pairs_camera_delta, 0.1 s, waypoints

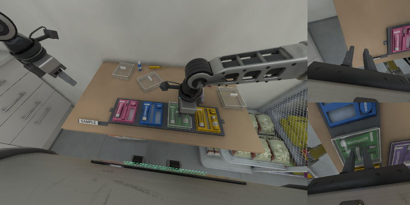R 115 41 441, 0 55 83, 12 -83 55, 21. L -337 -87 411, 9 42 90, 85 44 -29, 26. Base. Head 7 56. Camera 431, 0 -55 -83

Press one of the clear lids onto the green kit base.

R: position x=+0 y=+0 z=+0 rotation rx=-0.2 ry=+0.1 rz=+0.0 grip=+1 | L: position x=+0 y=-1 z=-1 rotation rx=-0.2 ry=+0.1 rz=+0.7 | base forward=+0 left=+0 turn_left=+0.0 | head pan=-0.3 tilt=-0.6
